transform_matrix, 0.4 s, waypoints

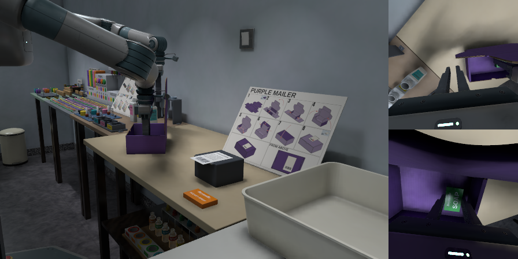R 538 2 32, 0 0 -100, -27 -96 0, 50. L 642 232 182, 0 1 -100, -26 -97 -1, 18. Base. Camera 312 -1297 386, 31 92 -22, 95 -32 0
right matrix: 0.964 -0.265 0.001 0.538 -0.265 -0.964 -0.002 0.002 0.002 0.002 -1.000 0.032; gripper: 0.050
left matrix: 0.965 -0.260 0.000 0.642 -0.260 -0.965 0.006 0.232 -0.002 -0.006 -1.000 0.182; gripper: 0.018
base: 0.000 0.000 0.000

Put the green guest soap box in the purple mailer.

right matrix: 0.964 -0.265 0.003 0.538 -0.265 -0.964 -0.002 0.002 0.003 0.001 -1.000 0.019; gripper: 0.046
left matrix: 0.966 -0.260 -0.001 0.642 -0.260 -0.966 0.007 0.233 -0.002 -0.007 -1.000 0.182
